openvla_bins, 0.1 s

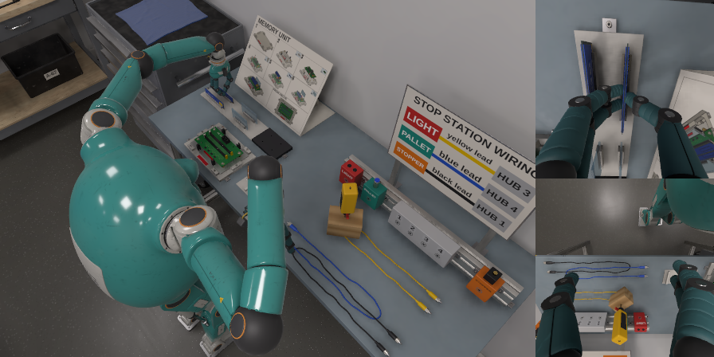R 5 127 1046, 5 59 80, -68 -57 46, 126, tips 0 -75 146, 12 74 147, -12 74 147. L -185 -367 1743, 5 59 80, 77 -54 35, 0, tips 0 7 145, 12 -8 146, -12 -8 147. Base. Camera 1206, -4 -60 -80

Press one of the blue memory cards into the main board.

128 128 128 128 128 128 255 128 128 128 128 128 128 128 128 128 127 126 125 128 128 128 0 128 128 128 128 128 128 128 128 128 128 128 128
